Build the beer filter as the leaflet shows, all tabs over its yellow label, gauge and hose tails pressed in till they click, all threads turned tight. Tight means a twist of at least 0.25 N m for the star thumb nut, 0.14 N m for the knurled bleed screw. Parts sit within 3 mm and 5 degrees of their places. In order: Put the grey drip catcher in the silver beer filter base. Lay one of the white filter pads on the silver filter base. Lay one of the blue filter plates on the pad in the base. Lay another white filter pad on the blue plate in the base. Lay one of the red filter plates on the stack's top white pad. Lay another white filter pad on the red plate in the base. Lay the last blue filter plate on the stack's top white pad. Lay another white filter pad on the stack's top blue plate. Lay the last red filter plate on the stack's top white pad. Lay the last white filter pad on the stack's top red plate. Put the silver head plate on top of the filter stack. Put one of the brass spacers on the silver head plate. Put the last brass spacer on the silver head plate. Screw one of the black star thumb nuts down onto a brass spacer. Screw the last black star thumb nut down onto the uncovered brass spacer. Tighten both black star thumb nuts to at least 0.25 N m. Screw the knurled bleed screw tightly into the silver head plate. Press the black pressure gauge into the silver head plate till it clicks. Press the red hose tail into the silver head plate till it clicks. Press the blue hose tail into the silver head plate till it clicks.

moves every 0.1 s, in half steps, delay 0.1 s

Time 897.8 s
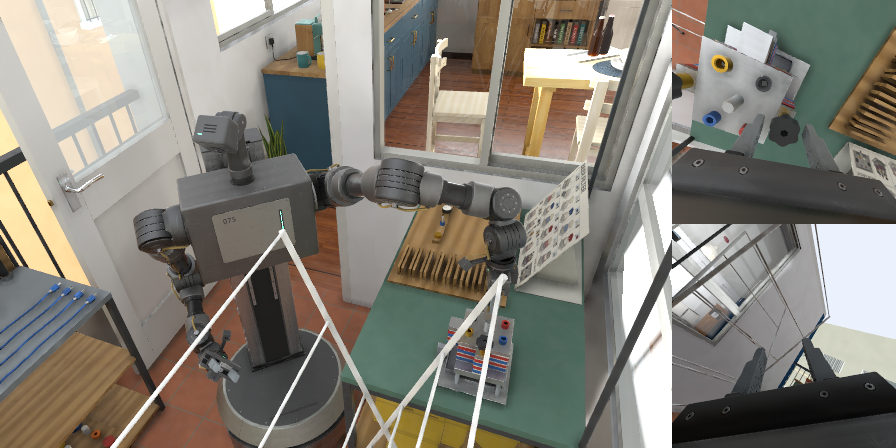C537 R413771444546444431427432506050e357775547 L590731463500600500519500598054e530644476

L493470485500488500500
L488470472500480500500
L485474462500472500500
L482480453500468500500
L480488449500464500500
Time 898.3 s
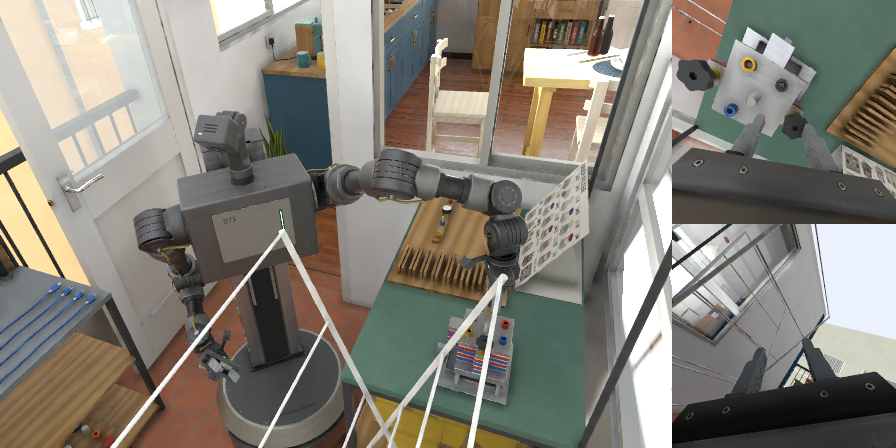C537 R413771444546444431427432506050e357774547 L588725457500600500505500600054e528640477

L479492446500462500500
L479496446500462500500
L479500446500462500500
L477502445500462500500
L480504449500462500500e504520488
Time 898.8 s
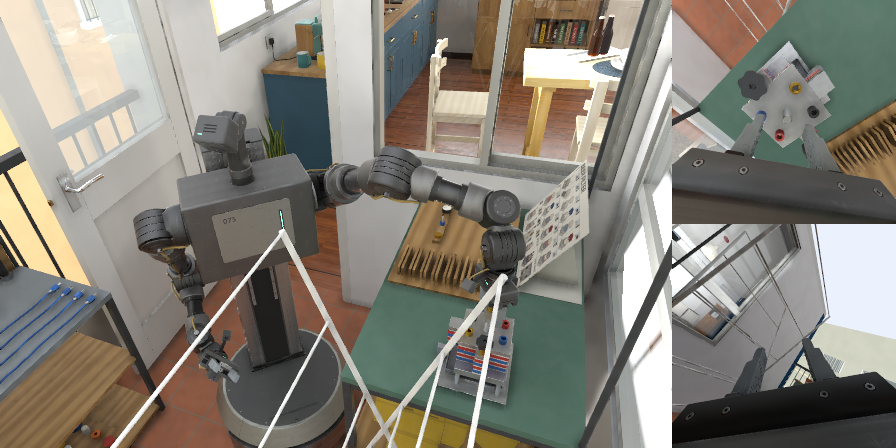C537 R413771444546444430427432506050e357774547 L582723443500600501470500595054e528640477

L482508453497464500500e503530482
L484518460497468500500e503530482
L489526468500472500500e503530482
L492528480500480500500e501528484
L494528488500488500500e498522486
